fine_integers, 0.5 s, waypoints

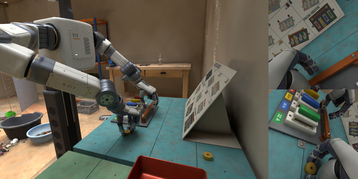R 479 -188 815, 0 0 -100, 30 95 0, 23, tips 15 26 125, 24 64 126, 6 64 126, -10 40 66, -21 39 59. L 514 14 853, 2 2 -100, -100 -7 -2, 27, tips 15 -26 124, 24 -68 126, 6 -68 126, -10 -41 61, -22 -40 55. Base. Camera 734 -684 1138, -38 89 -25, 92 38 -5
47899,-18799,81503,4828,31025,-54,2339,1499,2565,12463,2427,6400,12566,637,6408,12571,-959,4000,6553,-2140,3879,5944,51391,1357,85312,-22748,21274,-44,2734,1513,-2555,12435,2441,-6802,12563,638,-6776,12557,-1019,-4063,6086,-2195,-4018,5466,0,0,0

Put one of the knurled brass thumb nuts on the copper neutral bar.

48203,-16431,86482,5434,30930,-37,611,1693,4363,11948,2291,5553,12325,534,5510,12198,-955,4000,6037,-1984,3881,5490,49350,6718,90461,-17211,26058,-91,2680,1528,-2580,12452,2339,-6746,12526,615,-6758,12571,-1017,-4038,6509,-2195,-4018,5766,1,-11,0
